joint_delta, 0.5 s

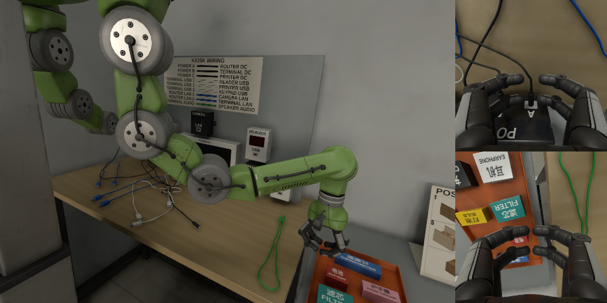R joints 57 2 39 64 135 130 -4, 339 -574 923, 5 0 -100, 17 99 0, 3, tips 19 -9 131, 18 10 130, -18 9 131, -18 -9 130. L joints 23 27 21 48 145 113 30, 590 408 913, 7 0 -100, 0 100 0, 20, tips 19 18 131, 18 -18 131, -18 -18 131, -18 18 131. Torso joints 815. Base. Camera -247 -581 1336, 85 46 -28, 49 -87 6

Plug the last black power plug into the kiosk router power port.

R499502499499500499501499t500500500i500500500m500500500r500500500 L460287631661433623379488t500494500i500507500m500507500r500493500 B500500500
